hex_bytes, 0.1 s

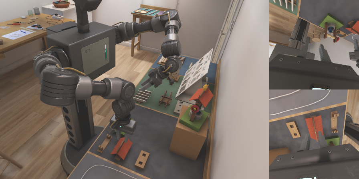R -15 707 554, 0 100 0, -93 0 37, 28. L 83 588 816, -66 75 9, -14 0 -99, 36. Base. Camera 823, 4 60 80, 100 -6 0

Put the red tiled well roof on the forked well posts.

7F77FC804800800800BF485270377A79480178AAB2800800800
